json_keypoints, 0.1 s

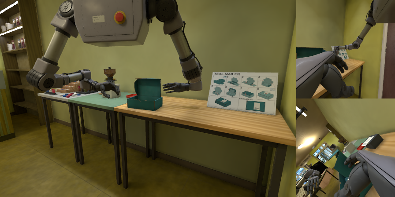R 454 -223 945, -55 83 -10, 84 55 0, 81, tips 15 -1 125, 25 94 126, 5 95 125, -15 95 122, -37 91 108. L 213 121 933, -47 -64 -61, -48 76 -44, 48, tips 15 -16 124, 23 -79 125, 5 -78 125, -14 -79 122, -35 -79 109. Base. Camera -707 -250 1110, 97 15 -21, 15 -99 -2
{"right": {"points": [520.1, -322.6, 957.4, 412.4, -250.6, 945.0, 496.5, -195.2, 945.2], "thumb": [14.6, -1.2, 124.5], "index": [24.8, 94.4, 125.7], "middle": [5.0, 94.6, 125.2], "ring": [-15.1, 94.6, 121.8], "little": [-37.4, 91.2, 108.2]}, "left": {"points": [269.0, 198.1, 1005.8, 196.7, 146.7, 918.2, 229.4, 95.0, 948.0], "thumb": [15.2, -15.5, 124.3], "index": [23.4, -78.7, 125.2], "middle": [5.0, -78.4, 125.0], "ring": [-13.6, -78.6, 121.8], "little": [-34.8, -79.0, 109.4]}, "base": [0.0, 0.0, 0.000]}

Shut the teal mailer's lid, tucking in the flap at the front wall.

{"right": {"points": [535.0, -318.7, 957.8, 431.0, -242.7, 944.9, 513.6, -191.7, 945.0], "thumb": [14.6, 0.8, 124.5], "index": [24.7, 93.9, 125.6], "middle": [5.0, 93.6, 125.2], "ring": [-14.9, 94.4, 121.7], "little": [-37.9, 93.9, 107.0]}, "left": {"points": [269.4, 198.2, 1005.9, 197.0, 146.8, 918.3, 229.7, 95.0, 948.1], "thumb": [15.3, -15.3, 124.3], "index": [23.2, -78.6, 125.2], "middle": [5.0, -78.9, 125.1], "ring": [-14.1, -78.7, 121.9], "little": [-34.7, -79.2, 109.4]}}
